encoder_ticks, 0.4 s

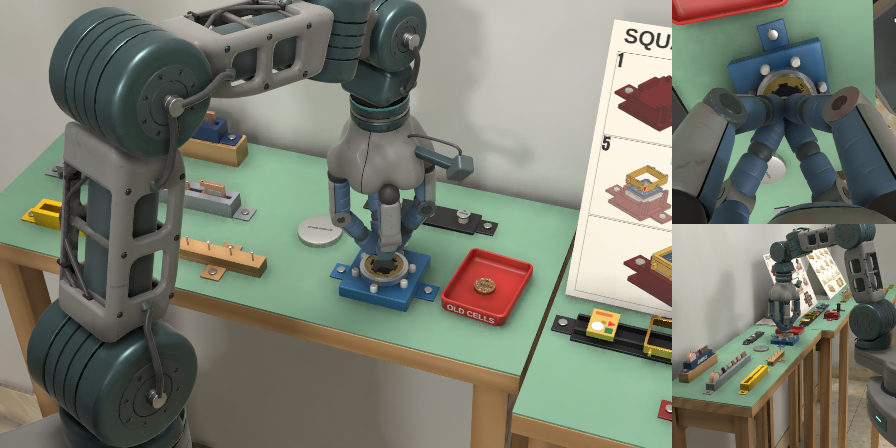R joints 67 -21 8 104 0 68 -142, 367 -408 63, 0 0 -100, -9 100 0, 4, tips 0 -11 159, 12 0 158, 0 12 159, -12 0 158. Torso joints 430. Camera -573 -354 847, 78 0 -63, -4 -100 -5
2814,1810,2139,3228,2046,2822,438,4,0,-11,159,12,0,158,0,12,159,-12,0,158,430

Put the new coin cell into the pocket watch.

2815,1809,2142,3239,2046,2811,438,0,0,-5,156,6,0,155,0,4,155,-6,0,155,430
